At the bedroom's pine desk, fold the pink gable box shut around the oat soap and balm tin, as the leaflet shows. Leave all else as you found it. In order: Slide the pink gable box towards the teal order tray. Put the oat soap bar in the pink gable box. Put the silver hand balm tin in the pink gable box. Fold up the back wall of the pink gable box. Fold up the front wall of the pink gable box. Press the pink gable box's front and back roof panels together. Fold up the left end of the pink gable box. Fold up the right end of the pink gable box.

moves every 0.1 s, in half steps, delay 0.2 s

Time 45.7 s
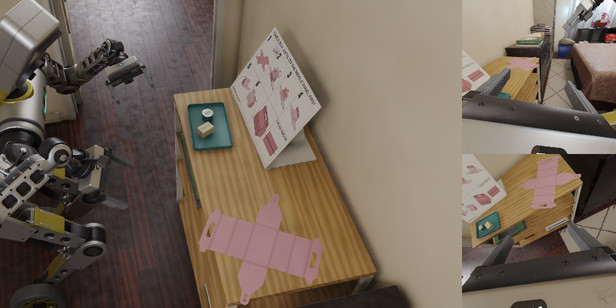C549 R453762447567573515501519402110e368742389 L444777549544511411412526460110e369821610

hold
R500494500 L500494500
R500480500e500482500 L500480500e500482500
R500466500e500464500 L500466500e500464500
R500456500e502458499 L500456500e500456500
R500456500e502458499 L500456500e501456502
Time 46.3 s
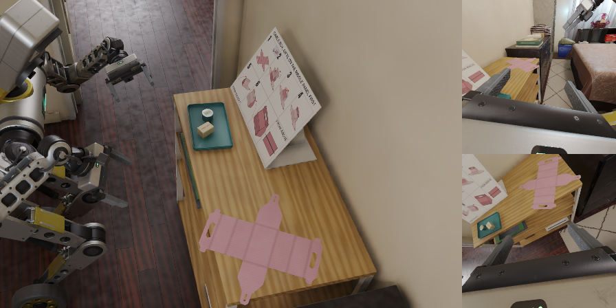C549 R453759447566573515501519402110e368741389 L444774549544511411412527460110e369820611

R500462500e498458501 L500462500e497460499
R500476500e496468501 L500476500e494472496
hold
L500500500
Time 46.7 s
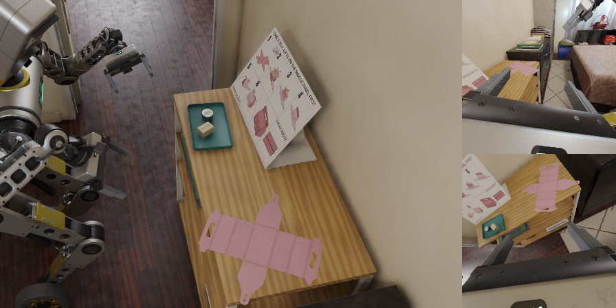C549 R453750447566573515501519402110e368729389 L444765549544511411412527460110e369809610

hold
hold
hold
B501500497
B504500488
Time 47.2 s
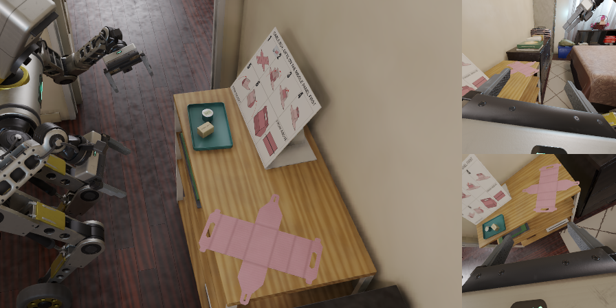C549 R453750447567573515501519402110e368729389 L444765549544511411412526460110e369809610

B509500475
B515499461
R499502498 L501502497 B519499449
B522499439
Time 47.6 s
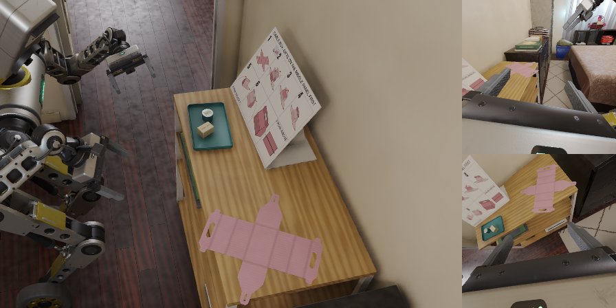C549 R452750444567573513498519402110e365729389 L447764546541511409411527463110e374809610

B524499433
B526498429
B526498429
B525498431
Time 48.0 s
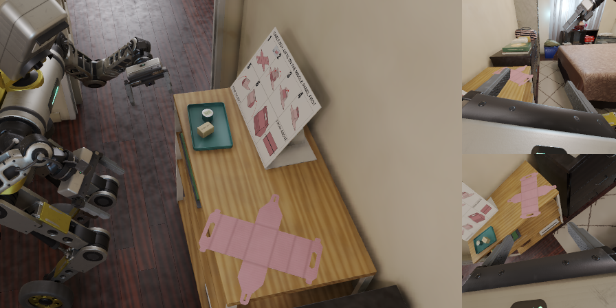C549 R447750429568573500480519404110e352729390 L461765530524511403406527480110e401809606

L500498500 B523499436
B520499444
B517499454
B512500466
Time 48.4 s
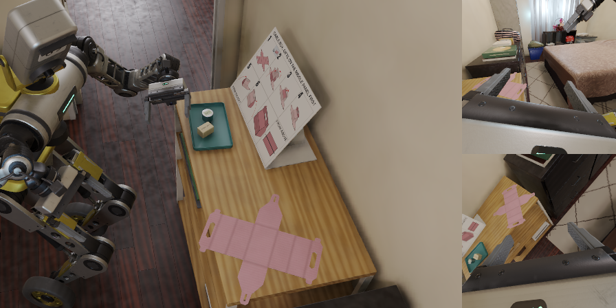C549 R439750412567573486460519410110e337729395 L474765508503511401404526500110e431809595

L500500503 B507500480
R502498501 B503500495
B505500510
B511500526
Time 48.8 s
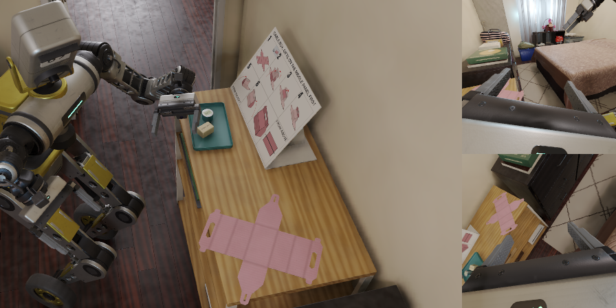C549 R433750405565573479451519415110e330729398 L478765496492511401404526511110e446809587

L502502501 B518501541
R504500501 B524501553
R503500503 L502500501 B528501561
L501500501 B531502567
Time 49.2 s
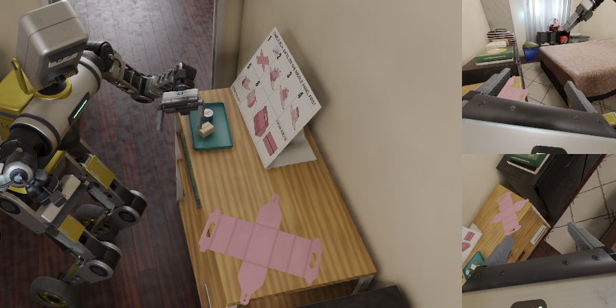C549 R445750407566573484457519412110e343729393 L483765502499511401404527504110e444809590

B531502568
B530502566
B527502560
B522501550
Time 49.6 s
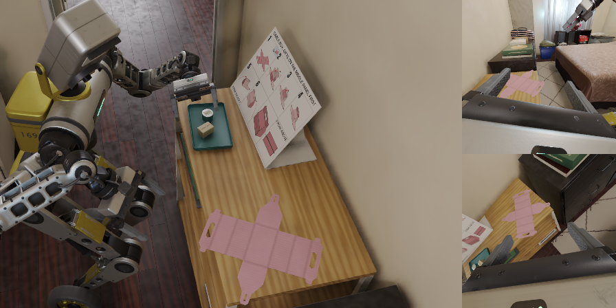C549 R481750420568573499478519404110e390729383 L497765522522511403405526482110e438809599

B516500537
B509500522
L499500498
R497498499 L499500498
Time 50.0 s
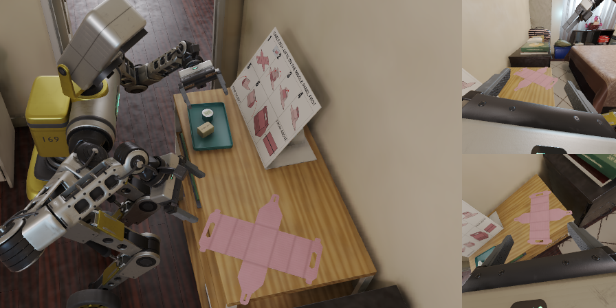C549 R500750431568573508490519402110e410729382 L503765534534511407408526470110e435809603

hold
hold
R500500500
hold
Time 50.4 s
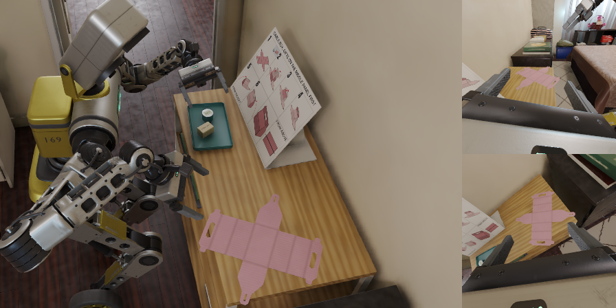C549 R502750432568573509492519402110e412729382 L503765535535511407409527468110e434809603

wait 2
E512507
E538521
E567538
E585548
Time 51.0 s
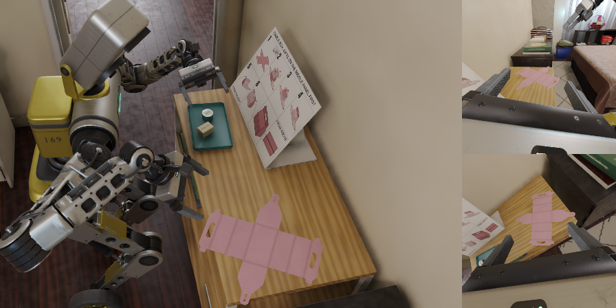C549 R502750432568573509492519402110e412729382 L503765535535511407409526468110e434809603

E582547
E558533
hold
hold
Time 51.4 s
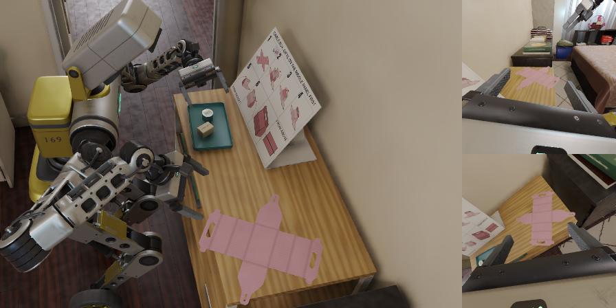C549 R502750432568573509492519402110e412729382 L503765535535511407409526468110e434809603

hold
hold
hold
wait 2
R504498500500500498500
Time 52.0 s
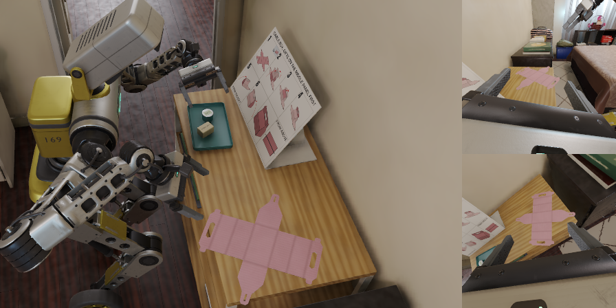C549 R502750432568573509492519402110e412729382 L503765535535511407409526468110e434809603

R514492499502500494500
R530484499503500488500
R546474498505500480500e512498497
R562462497507498474500e518496497
R574452494506498468500e526498495
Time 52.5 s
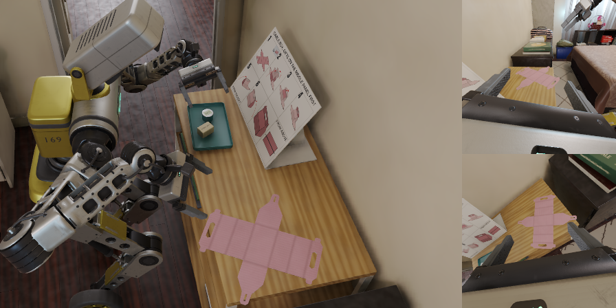C549 R505748432571570510493521402110e413730382 L503765535535511407409526468110e434809603

R582446494506496462500e530502495
R586440496506494456500e532504494
R586436496506492452500e534506494
R582436498506488452500e538510494
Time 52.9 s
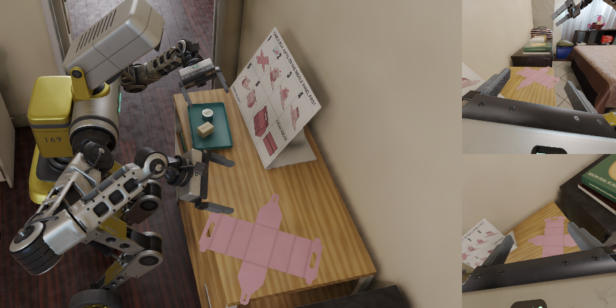C549 R521738431585550514500527404110e419729381 L503765535535511407409526468110e434809603

R576442500502482452500e538514494
R566454505498480452500e538520494
R555470509494476454500e538522496
R543488516490472460500e536524496
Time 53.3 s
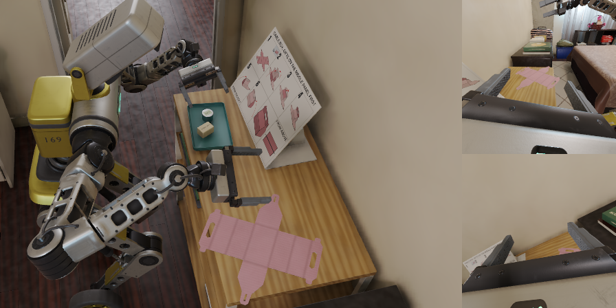C549 R539725431595517524519527406110e428732379 L503765535535511407409526468110e434809603

R531510521486470467500e534530496
R521532523483468473500e530534497
R511554525481466479500e528536499
R499572526477466485500e524534499
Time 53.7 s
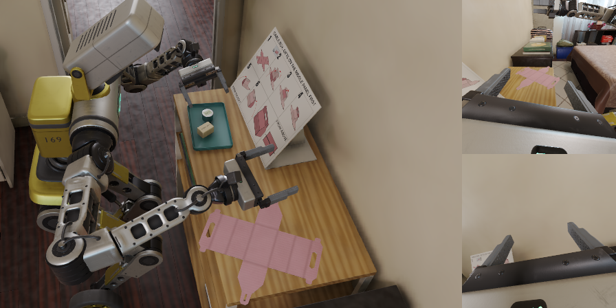C549 R549722434590491543544510411110e435737379 L503765535535511407409527468110e434809603

R491582524478466491500
R485588521478468497500
R481594517478470503500
R477588511480474505500
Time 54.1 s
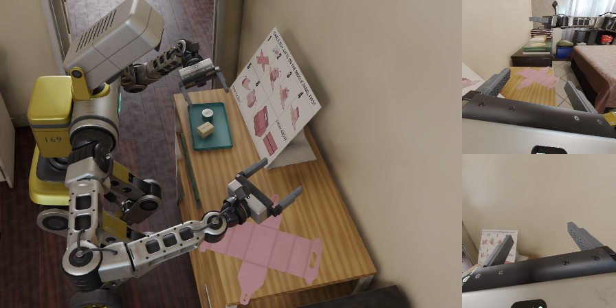C549 R549737440574490567566491425110e441745379 L503765535535511407409527468110e434809603

R476576507484480507500
R480560505488484507500
R486544503492488504500
R492524502494494502500
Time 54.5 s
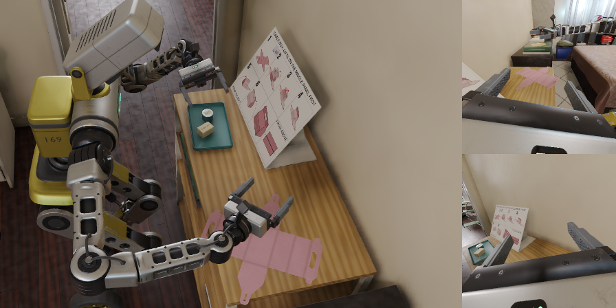C549 R545756442559503580580483442110e443749379 L503765535535511407409526468110e434809603

hold
R500500500500500500500
hold
hold
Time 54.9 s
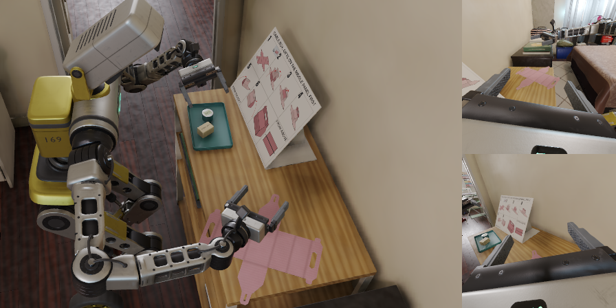C549 R543762443555508583583482447110e443751379 L503765535535511407409526468110e434809603

R498514494494498504482 L500510506506496506460
R496532490484498509500 L501522512513492511460
R493550484477498515500 L501534518517490517460
R493562480471496519500 L501542522521486521500
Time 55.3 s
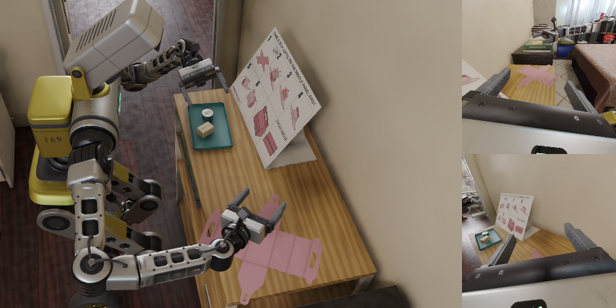C549 R542765442554512583584483448092e443751379 L503766536537515408409525467110e434808604

R493568478469496520500 L501546524525484523500
R491568476469496520500 L499546526527484523488
R489568477469496522500 L499546528527484523500
R491568476469496522500 L499546526525484525500
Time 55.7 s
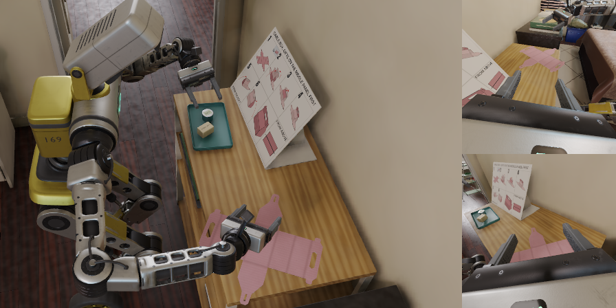C549 R541778438548537580588484454092e444752379 L503776541542536417409516461068e431803611

R491568476467496520500 L499544524525484525500
R493568476467496520500 L497544524525486525500
R495568478467496522500 L497544526525486523500
R497568480469494522500 L497546526525484523500e520484507
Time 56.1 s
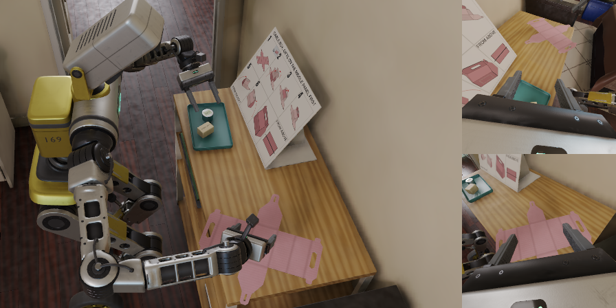C549 R539793432538562569591487461092e446756380 L503786546543559431412508452068e432797617

R499566480469494520500 L497546524527484525500
R503566482467496520500 L497546522527484525500
R507566486467496520500 L497546522525484523500
R509566488469496520500 L495544520525484523500
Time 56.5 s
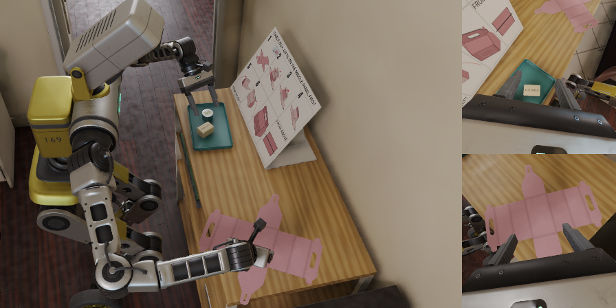C549 R538808428524581553594493467092e453763383 L502796552537578450418503443068e436793619

R510560490475498515500 L495544516525486523500
R506552494482498511500 L495542512523486521500
R502538496 L496534508519488517500
R500524500 L496522506513492513500e520494495
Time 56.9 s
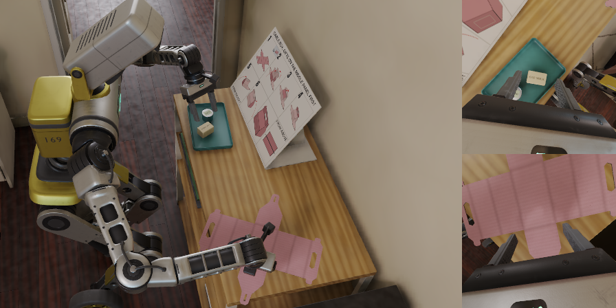C549 R540822425512593535595499470092e463769389 L501806556527592470425500434068e443792618

R500512500498500500500 L498512502506496508500e512488503
R500506500 Le504488508
R500504500500500500500 L500502500
hold
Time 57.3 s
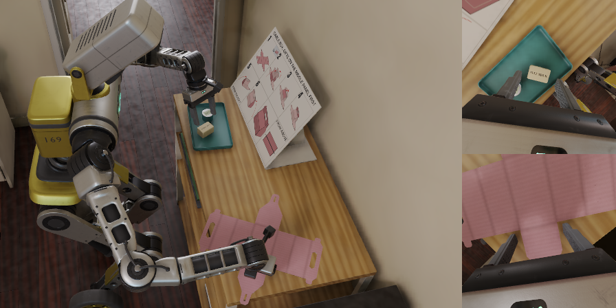C549 R540826425510594532596500470092e465771391 L501810557520596479429500430068e447791617

hold
hold
R500504500500500500480 L502516498500504500500
R500502502 L504532496500506500500
R495504514500494500500 L504546494
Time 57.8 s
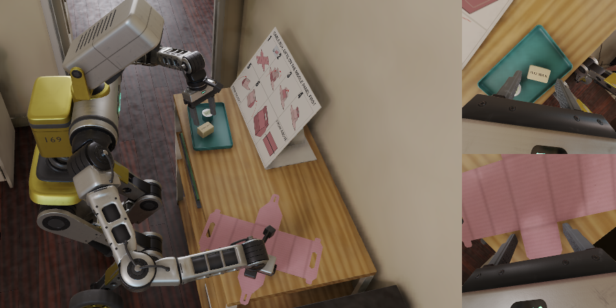C549 R540826425510594532596500470092e465771391 L501811557521596479428500430068e447790618

R485502531500488500500 L504552494500502500500
R474502551500480500500 L504542496
R467502568502472500500 L504526496
R462502578502468500500 L502512498
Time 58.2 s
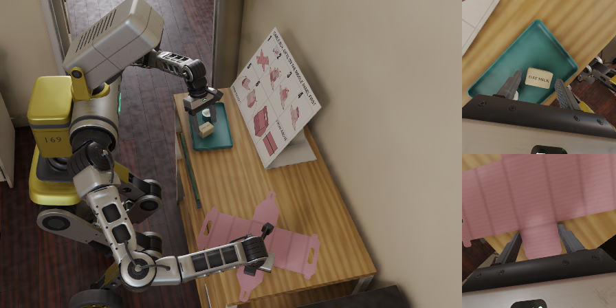C549 R539826428508594533597500475074e465772391 L501820556520596478426500432068e444792617

R460502580500468500500 L500504500
R460502578500468500500
R464502576500468500500
R471502561500474500500
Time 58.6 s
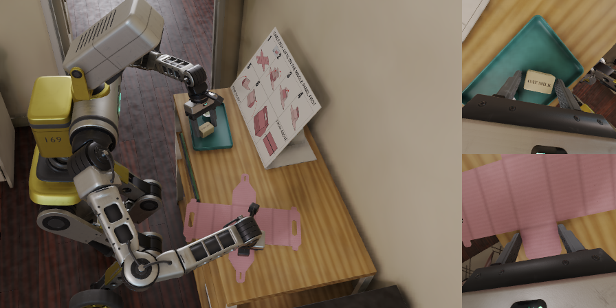C549 R531826444501594534600500497074e466774393 L502823556520596478426500433068e443793617

R478502543500482500500
R487502525
R496502510502496500500
hold
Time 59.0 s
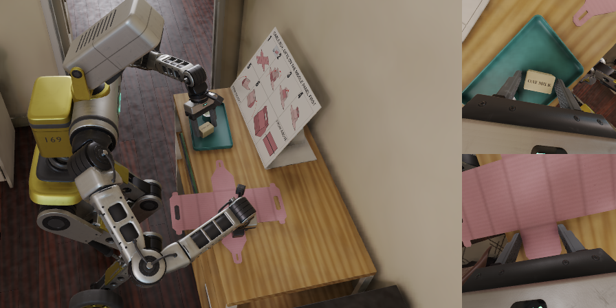C549 R524826458494594533599500517074e469777396 L502823556520596478426500432068e443793617

hold
R500502500500502500514 L500500500500500500470
hold
hold
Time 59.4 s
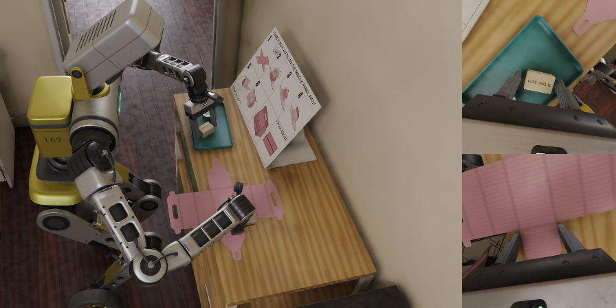C549 R523826459493594534598500519074e470777396 L502823556520596478426500432068e443793617

hold
R500500500 L500498500
R504482500 L500478500
R512462497 L502454496500504500500
R544450490 L505438476500510500500
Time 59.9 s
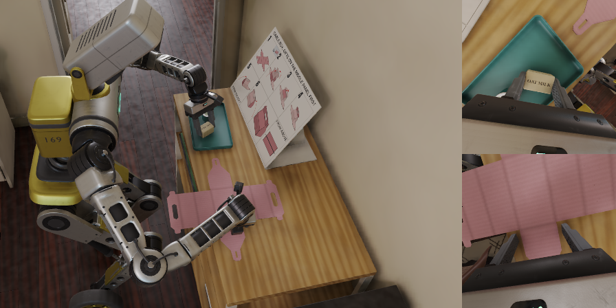C549 R523826459494594534598500518088e470777396 L502823556520596478426500432051e443793617

R575450482 L512436453500516500500e569478477
R591454478 L518462425500518500500e582472466
R591458478 L523490405500518500500e580484448
R585464480 L525504397500518500500e573500430
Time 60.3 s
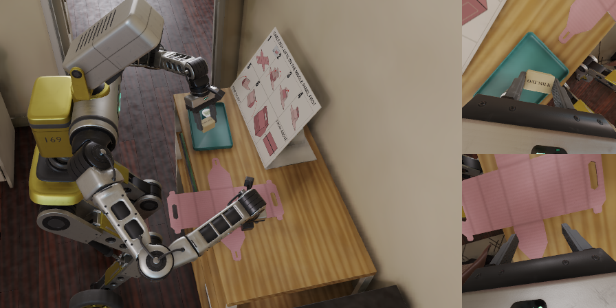C549 R532817457494594534598500518088e476774400 L503811550518596477422500438051e453790614

R575468482 L525506395500518500500
R555478487 L525508395498516500500
R534486492 L525506397498516500500
R516494495 L525506397498516498500
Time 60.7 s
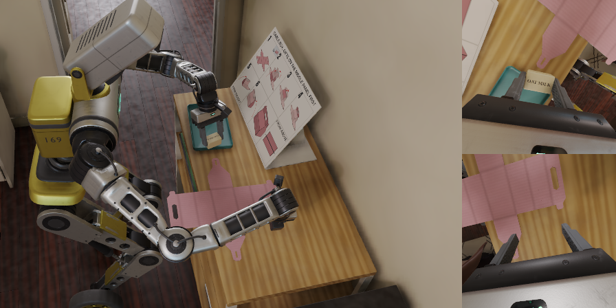C549 R551808453493594534598500518088e488769410 L509810528514596475414500449051e470788600

L525506395500516498500
L525508395500518500500
L527506395498518498500e524488407
L525508397498516498500
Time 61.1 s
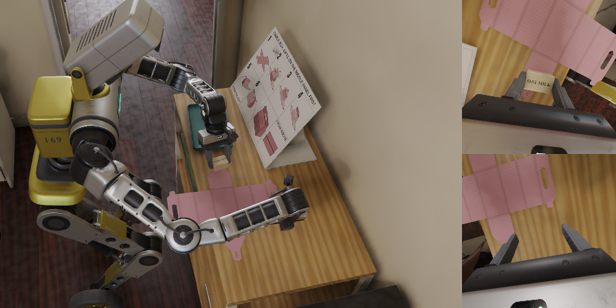C549 R555806452494594534598500518088e491767414 L515812502511596474407500462051e482786575

L523512399498516500500
L524524409498516500500
L520534423498514498500
L513536447498510498500
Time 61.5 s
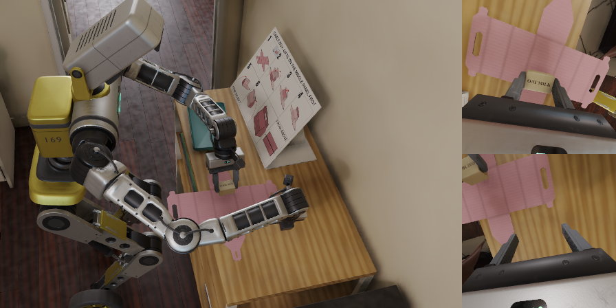C549 R555806452494594534598500518088e491767413 L520815480507596472403499475051e485781555

L507534472498506498500
L503528488498504500500
L502520494
hold
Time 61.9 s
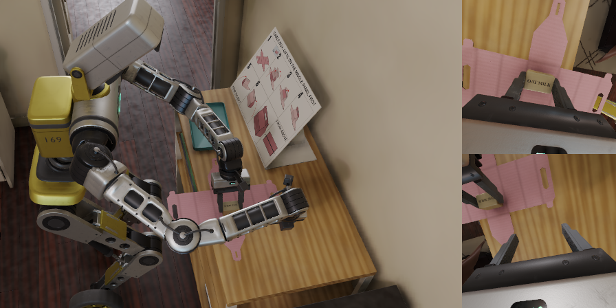C549 R555806452494594534598500518088e491767413 L523821470506596472402500481051e485780548

hold
hold
R500500500500500500460 L500502500500500500515
R500500500500500500460 L500502500500500500514
